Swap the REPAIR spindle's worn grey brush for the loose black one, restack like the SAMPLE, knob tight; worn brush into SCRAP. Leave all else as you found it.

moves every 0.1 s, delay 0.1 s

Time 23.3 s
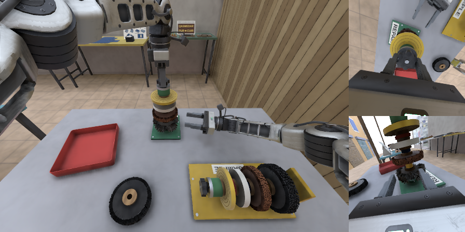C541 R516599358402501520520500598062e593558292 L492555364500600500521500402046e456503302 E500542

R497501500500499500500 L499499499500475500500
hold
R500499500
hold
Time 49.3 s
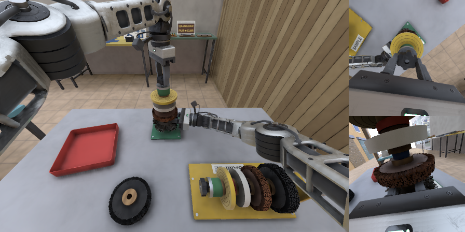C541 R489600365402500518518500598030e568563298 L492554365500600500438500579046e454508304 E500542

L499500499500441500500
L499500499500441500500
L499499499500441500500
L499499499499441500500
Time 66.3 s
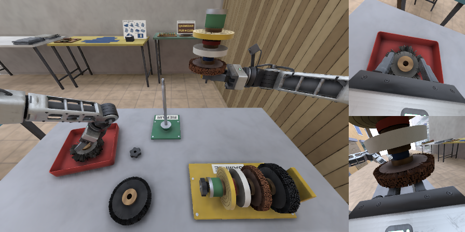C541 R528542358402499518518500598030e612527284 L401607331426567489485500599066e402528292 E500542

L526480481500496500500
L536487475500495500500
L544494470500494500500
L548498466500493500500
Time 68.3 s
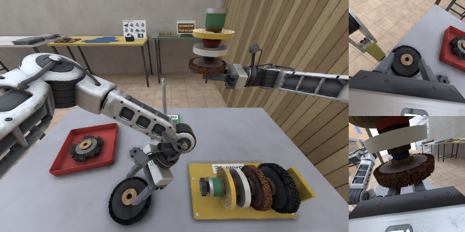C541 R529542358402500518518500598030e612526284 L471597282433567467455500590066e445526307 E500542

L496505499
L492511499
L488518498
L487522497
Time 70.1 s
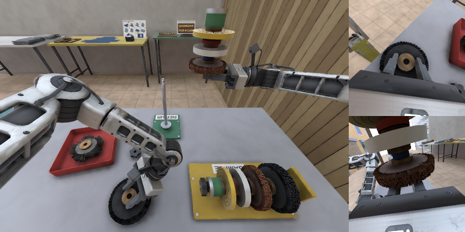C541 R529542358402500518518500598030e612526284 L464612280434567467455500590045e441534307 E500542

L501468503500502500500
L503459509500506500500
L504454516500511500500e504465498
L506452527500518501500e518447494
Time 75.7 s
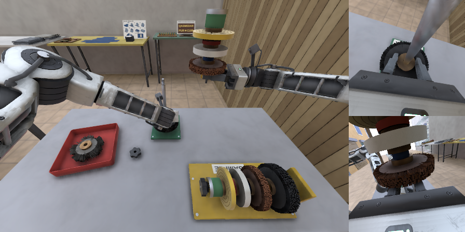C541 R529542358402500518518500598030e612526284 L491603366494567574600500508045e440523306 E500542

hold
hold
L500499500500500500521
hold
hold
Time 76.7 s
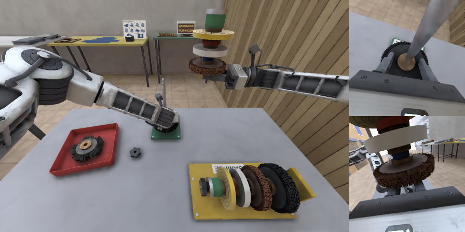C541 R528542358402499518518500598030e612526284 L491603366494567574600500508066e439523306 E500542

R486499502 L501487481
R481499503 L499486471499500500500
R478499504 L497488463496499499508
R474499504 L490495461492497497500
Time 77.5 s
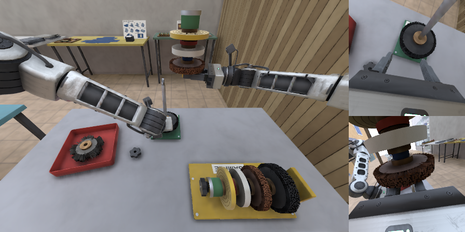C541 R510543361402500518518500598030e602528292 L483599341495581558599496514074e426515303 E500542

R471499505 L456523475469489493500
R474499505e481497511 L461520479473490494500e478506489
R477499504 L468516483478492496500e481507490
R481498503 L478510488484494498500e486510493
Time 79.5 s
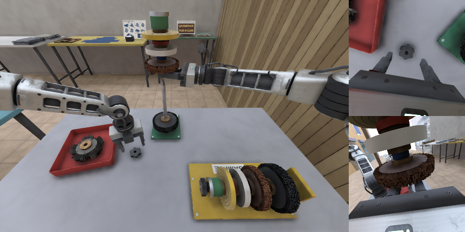C541 R489543365402499518518500598030e588529300 L458612327500600500593500538074e405520294 E500542

R500506500 L500517499e500515502
R500509499 L500521499e500520502
R500513499 L499521500e501518502
R500516500 L500518500
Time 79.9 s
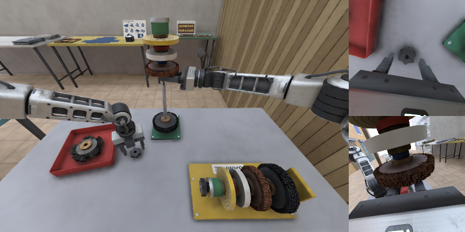C541 R489548365402499518518500598030e588531300 L458620327500600500593500538066e406526295 E500542

R500518500 L500512499
R499521499 L500507499500499500474
R500522499 L500503500
R500523499 L500501500500500500500
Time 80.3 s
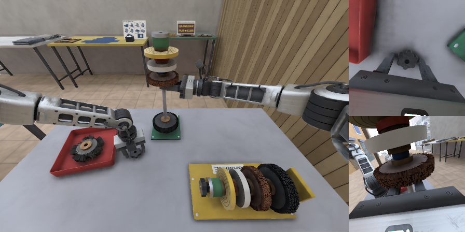C541 R489557365402499518518500598030e587537301 L458625327500600500592500538049e406530295 E500542

R500525500
R500526500
R500526499
R500526499 L500499500
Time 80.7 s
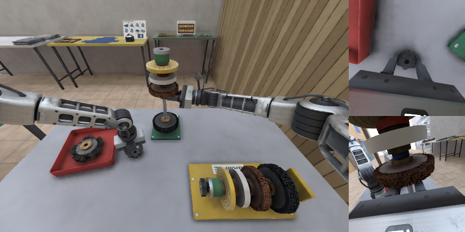C541 R489571365402499518518500598030e584547300 L458625327500600500592500538046e406531295 E500542

R500527500e491513500 L500495500
R500527500 L500488499500498500500
R500526500 L500479499500491500500
R500526499 L500470500500483500500
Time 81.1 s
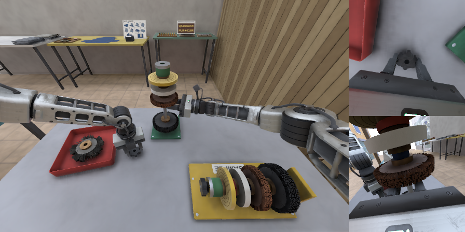C541 R489581365402499518518500598030e581551300 L458621326500600500591500541046e406529295 E500542

R500526499 L500464500500472500500e494479494
R499524500 L500459500500461500500
R499522500 L500458500500453500500
R500519499 L501458500499449500500
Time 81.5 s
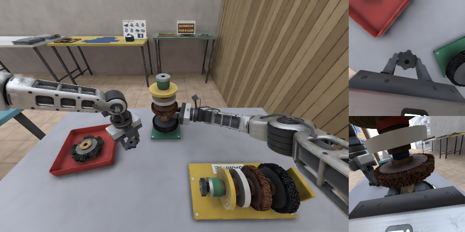C541 R489593365402499518518500598030e575558299 L458604327500600500561500579046e403521292 E500542

R500515499 L502459502499447500500e500478495
R500510500 L504460504500447500500e503477496
R500506500 L507462507500447500500e506479498
R500503500 L509464509500447500500e510480500
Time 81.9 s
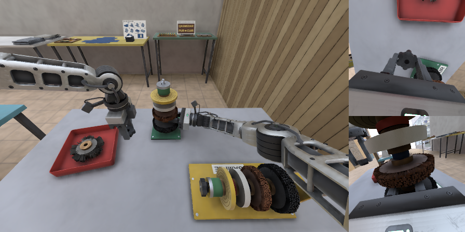C541 R489600365402500518518500598030e568564298 L460585329500600500476500597046e403509289 E500542

L510465511500447501500
L510466512500447501500
L511466513500447500500
L512466512500447500500e517479500
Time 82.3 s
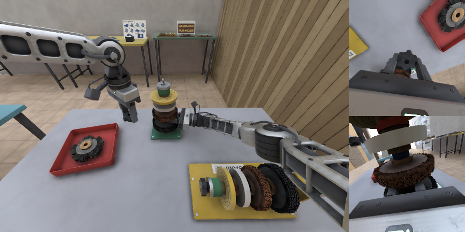C541 R489600365402499518518500598030e568564298 L463571333500600500419500558046e407503290 E500542

L511466512500447500500e519477499
L511466513501447500500
L511466513500447500500
L512468513500447500500
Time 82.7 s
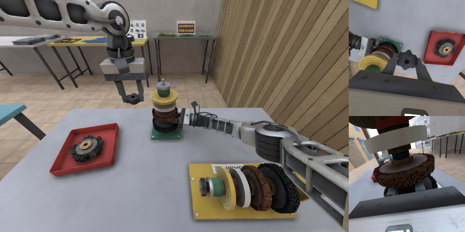C541 R489600365402499518518500598030e568564298 L469556339500600500402500481046e415494290 E500542

L514473515500447501500
L516479518500447501500
L518487521500447500500e535492506
L520493523501447500500e536499509
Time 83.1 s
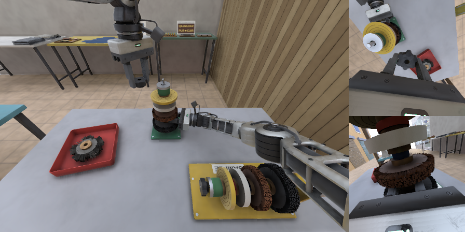C541 R489600365402499518518500598030e568564298 L476545347500600499455499411046e431487291 E500542

L522496525501449500500e534510514
L522499525500452500500
L520501523500460500500
L519503520501470500500
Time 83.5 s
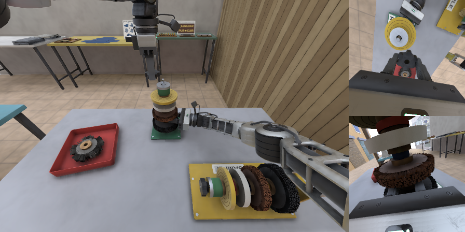C541 R489600365402499518518500598030e568564298 L485544357500600499518499402046e443491296 E500542

L515505517501482500500
L511506513501491500500
L507505509
L504503505500499500500
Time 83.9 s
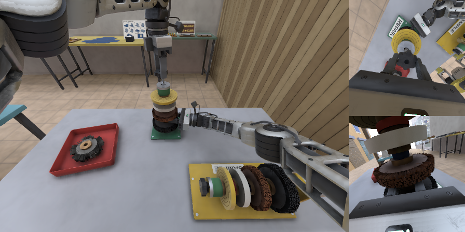C541 R489600365402499518518500598030e568564298 L491546363500600500541500409046e456498300 E500542

hold
hold
L500500501
hold
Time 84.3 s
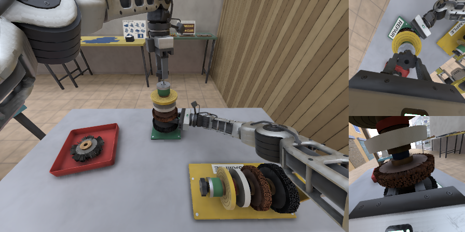C541 R489600365402499518518500598030e568564298 L491547364500600500542500409046e459501300 E500542

hold
R500499500
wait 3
R500499500500500500533
R500500500 L500501500
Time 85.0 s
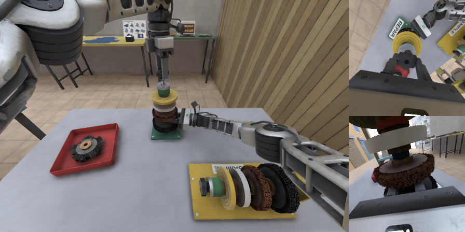C541 R489600365402500518518500598041e568563298 L491547364500600500542500409046e460501300 E500542

L500502500
R500501499 L499504499
R502501499 L500506500
R505501499 L500507500
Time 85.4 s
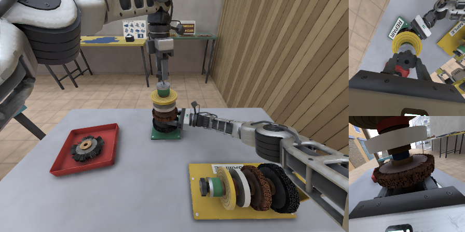C541 R489600365402499518518500598063e568564298 L491548364500600500542500409046e459501301 E500542

R511500498 L500508500
R516499497 L500508500
R522499496 L500508500
R528500495 L500507500
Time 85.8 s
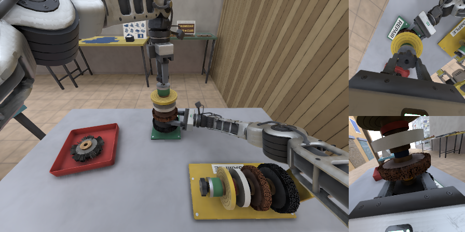C541 R496600364402500518518500598063e575563297 L491552364500600500542500409046e457502301 E500542

R534500494 L500505500
R535500493 L500503500
R532500494
R526500495
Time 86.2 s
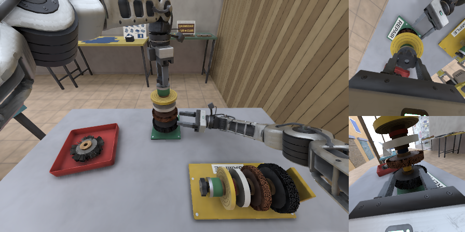C541 R509600361402500518518500598063e584562295 L491554365500600500542500409046e457502301 E500542

R518500496
R512500498e506495499
R506500499
hold
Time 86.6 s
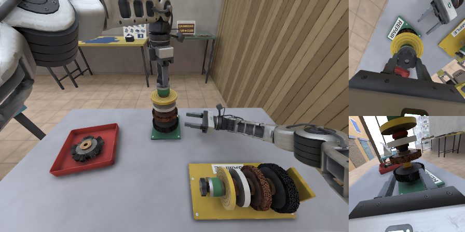C541 R517600360402500518518500598063e589561293 L491554365500600500542500409046e457502301 E500542

hold
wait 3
R499500501
hold
hold
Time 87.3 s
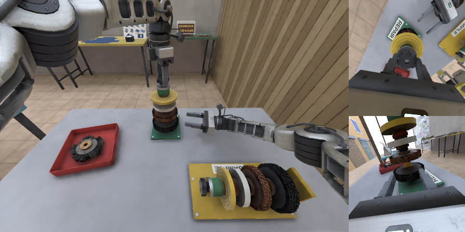C541 R517600360402499518518500598063e589560293 L491553365500600500542500409046e457502301 E500542

hold
L500502499500525500500
L500502499500550500500
L500502499500559500500
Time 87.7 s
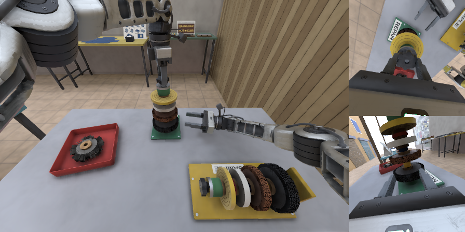C541 R517600360402499518518500598063e589560293 L491554365500600500517500402046e457502301 E500542

L500502499500560500500
L500502499500560500500
L500502499500560500500
L500502499500560500500
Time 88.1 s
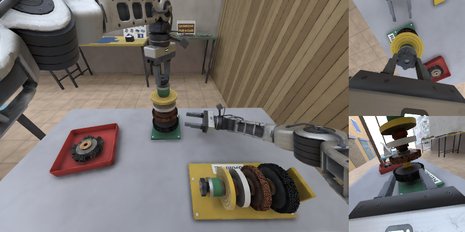C541 R517600360402499518518500598063e589560293 L491554365500600500434500425046e455504302 E500542

L499502499500560500500
L499502499500560500500
L499502499500560500500
L499502499500559500500
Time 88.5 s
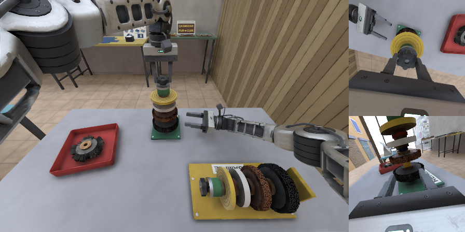C541 R517600360402499518518500598063e589560293 L491554365500600500400500505046e454505303 E500542

L499502499500559500500
L499502499500560500500
L499502499500560500500
L499502499500560501500
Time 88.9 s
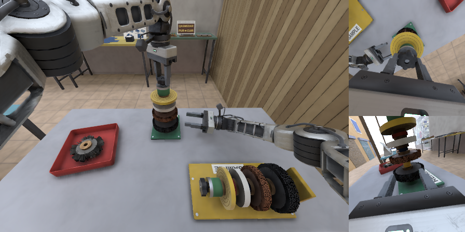C541 R517600360402499518518500598063e589560293 L492554365500600500441500581046e454507303 E500542

L499502499500560501500
L499502499500560500500e499500501
L498502499500560500500
L498502499500560501500
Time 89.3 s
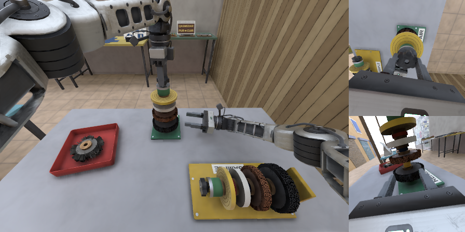C541 R517600360402499518518500598063e589560293 L492554365500600500526500596046e454508304 E500542

L499502499500560501500
L499502499500560500500
L499502499500559500500
L499502500500559500500
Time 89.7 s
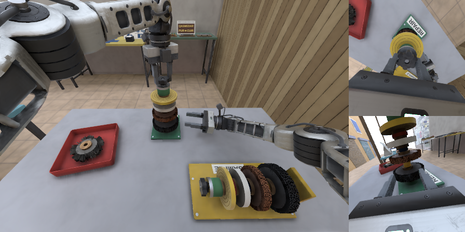C541 R517600360402499518518500598063e589560293 L492554364500600500596500529046e453509304 E500542

L499502500500556500500
L499502500500535500500
L499502499500513500500
hold
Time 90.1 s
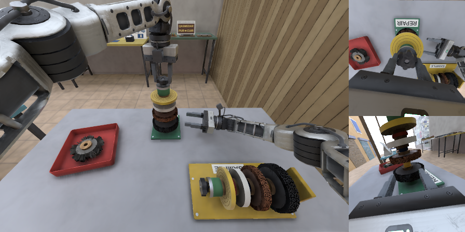C541 R517600360402499518518500598063e589560293 L492554364500600500597500477046e453509304 E500542

hold
L500500500
hold
hold
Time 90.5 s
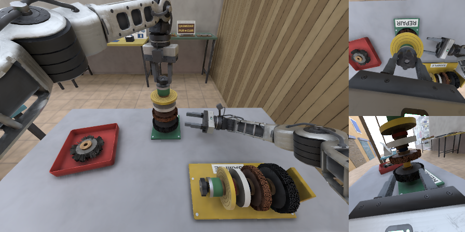C541 R517600360402500518518500598063e589560293 L492554365500600500597500476046e454509304 E500542

hold
L499501500500500500515
L499501499500495500500
L499502499500474500500
L500500500500453500500
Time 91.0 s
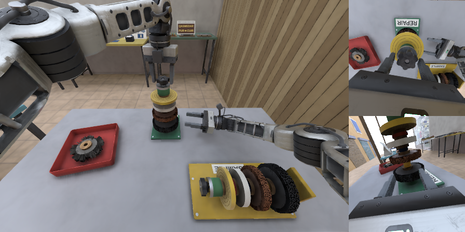C541 R517600360402500518518500598063e589560293 L491554364500600500599500484061e453510304 E500542

L500499501500443500500
L500500500500441500500
L500500500500441500500
L500500500500441500500
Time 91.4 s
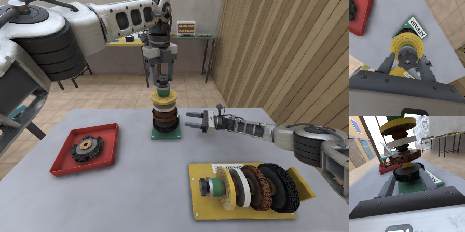C541 R517600360402500518518500598063e589560293 L491554364500600500577500564061e453509304 E500542

L501499500500441500500
L500499500500441500500
L500500500500441500500
L500500500501441500500
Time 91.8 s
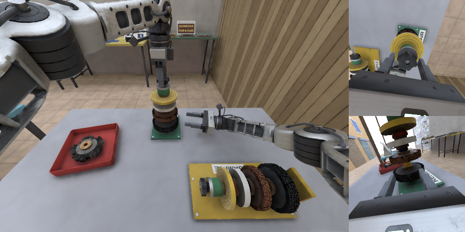C541 R517600360402500518518500598063e589560293 L491554364500600500498500600061e453509304 E500542

L500500500500441500500e501494498
L500500500500441500500
L500500500500441500500
L500500500500441500500
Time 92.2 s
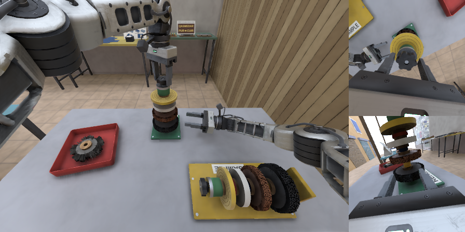C541 R517600360402499518518500598063e589560293 L491554364500600500420500561061e453507303 E500542

L500500500500441500500
L500500500500441500500
L500500500500441500500
L500499500500441500500
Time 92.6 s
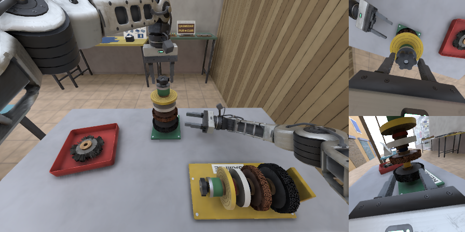C541 R517600360402499518518500598063e589560293 L491554364500600500403500476061e454506303 E500542

L500499500500441500500
L501500500500441500500
L500500500500441500500
L500500500500443500500
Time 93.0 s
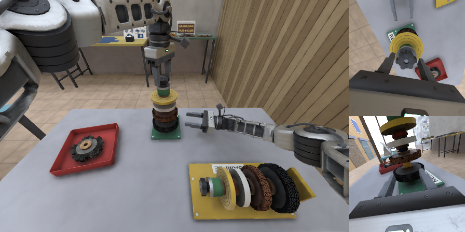C541 R517600360402500518518500598063e589560293 L491554364500600500459500409061e454505303 E500542

L500500500500450500500
L500500500500460500500
L500500500499477500500
hold
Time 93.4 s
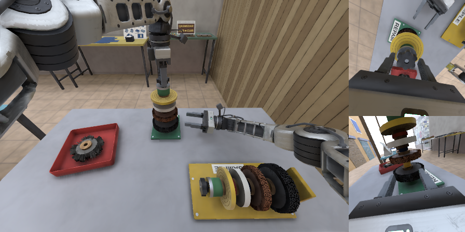C541 R517600360402500518518500598063e589560293 L491554364500600500525500403061e455504302 E500542

L500500500500499500500
hold
hold
L500500500500501500479
